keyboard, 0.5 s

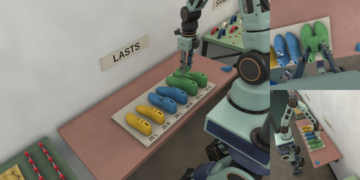R 207 605 871, 0 100 0, 69 0 72, 46. Base. Camera 724, -6 64 76, 100 10 0

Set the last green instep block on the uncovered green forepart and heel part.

> d37 f25 w22 e3 x15
